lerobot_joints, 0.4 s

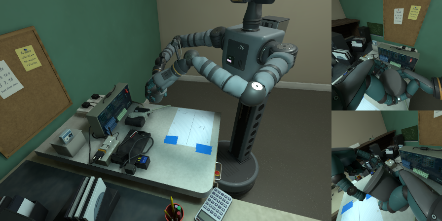R joints 65 64 -77 105 -82 21 -135, 499 -103 973, 0 84 -54, 100 0 0, 49, tips 15 13 124, 21 79 125, 4 76 125, -12 77 121, -28 85 108. L joints 81 23 -70 100 55 -68 89, 502 -86 1039, -1 -58 -82, -100 0 1, 82, tips 15 4 124, 24 -93 125, 6 -93 125, -10 -42 56, -22 -42 51. Torso joints 714. Camera 774 586 1455, -32 -72 -61, -88 46 -8
{"right_j1.pos": 65.4, "right_j2.pos": 64.4, "right_j3.pos": -77.3, "right_j4.pos": 104.8, "right_j5.pos": -81.5, "right_j6.pos": 20.6, "right_j7.pos": -134.7, "right_grip.pos": 51, "right_thumb_x.pos": 15.4, "right_thumb_y.pos": 13.2, "right_thumb_z.pos": 123.7, "right_index_x.pos": 21.2, "right_index_y.pos": 78.7, "right_index_z.pos": 124.6, "right_middle_x.pos": 3.5, "right_middle_y.pos": 75.6, "right_middle_z.pos": 124.8, "right_ring_x.pos": -12.2, "right_ring_y.pos": 76.6, "right_ring_z.pos": 121.4, "right_little_x.pos": -27.7, "right_little_y.pos": 84.6, "right_little_z.pos": 108.4, "left_j1.pos": 80.8, "left_j2.pos": 22.7, "left_j3.pos": -70.4, "left_j4.pos": 100.3, "left_j5.pos": 54.6, "left_j6.pos": -67.6, "left_j7.pos": 88.9, "left_grip.pos": 85, "left_thumb_x.pos": 14.9, "left_thumb_y.pos": 4.0, "left_thumb_z.pos": 123.9, "left_index_x.pos": 24.1, "left_index_y.pos": -92.9, "left_index_z.pos": 125.5, "left_middle_x.pos": 6.0, "left_middle_y.pos": -93.0, "left_middle_z.pos": 125.3, "left_ring_x.pos": -9.9, "left_ring_y.pos": -42.2, "left_ring_z.pos": 55.9, "left_little_x.pos": -21.9, "left_little_y.pos": -41.8, "left_little_z.pos": 50.7, "t1.pos": 713.6}

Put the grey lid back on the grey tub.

{"right_j1.pos": 65.5, "right_j2.pos": 64.4, "right_j3.pos": -77.4, "right_j4.pos": 104.7, "right_j5.pos": -81.7, "right_j6.pos": 20.7, "right_j7.pos": -134.6, "right_grip.pos": 35, "right_thumb_x.pos": 16.5, "right_thumb_y.pos": 43.2, "right_thumb_z.pos": 118.7, "right_index_x.pos": 21.2, "right_index_y.pos": 63.4, "right_index_z.pos": 122.9, "right_middle_x.pos": 4.4, "right_middle_y.pos": 65.5, "right_middle_z.pos": 121.7, "right_ring_x.pos": -12.2, "right_ring_y.pos": 68.9, "right_ring_z.pos": 119.8, "right_little_x.pos": -27.9, "right_little_y.pos": 83.8, "right_little_z.pos": 108.5, "left_j1.pos": 83.2, "left_j2.pos": 23.1, "left_j3.pos": -70.5, "left_j4.pos": 100.1, "left_j5.pos": 57.4, "left_j6.pos": -69.3, "left_j7.pos": 87.2, "left_grip.pos": 100, "left_thumb_x.pos": 14.8, "left_thumb_y.pos": 11.1, "left_thumb_z.pos": 123.4, "left_index_x.pos": 23.6, "left_index_y.pos": -100.3, "left_index_z.pos": 126.0, "left_middle_x.pos": 6.0, "left_middle_y.pos": -103.9, "left_middle_z.pos": 125.3, "left_ring_x.pos": -9.9, "left_ring_y.pos": -41.7, "left_ring_z.pos": 58.9, "left_little_x.pos": -21.9, "left_little_y.pos": -40.8, "left_little_z.pos": 53.7, "t1.pos": 714.1}
